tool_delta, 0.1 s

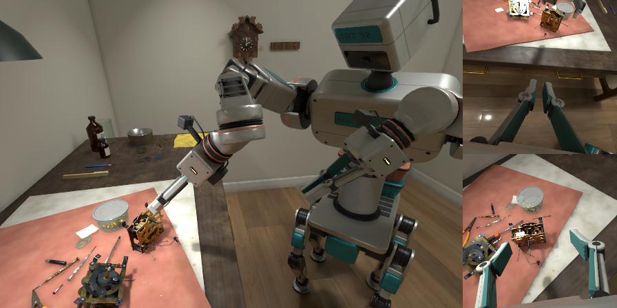R -153 320 487, -64 72 27, 36 -3 93, 108. L 169 297 446, -73 68 5, 4 -3 100, 12. Camera 468, -1 41 91, 100 2 0

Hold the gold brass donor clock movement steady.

R486501514499500500500 L484500514500501500500
